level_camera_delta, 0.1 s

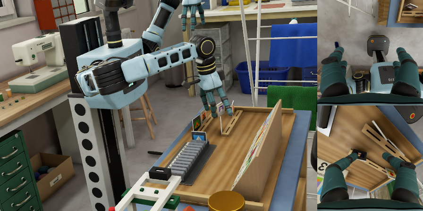R 134 476 1197, 13 99 3, -21 0 98, 53, tips 19 -34 131, 19 34 132, -19 92 115, -19 -92 115. L 115 250 1585, 0 100 0, -41 0 -91, 112, tips 19 66 131, 19 -66 131, -19 -66 131, -19 66 131. Base. Camera 560, -4 35 94, 99 12 0

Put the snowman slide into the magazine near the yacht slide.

R521501542500542499499t500500500i500500500m500499501r500501501 L500500500500500500500 B500500500
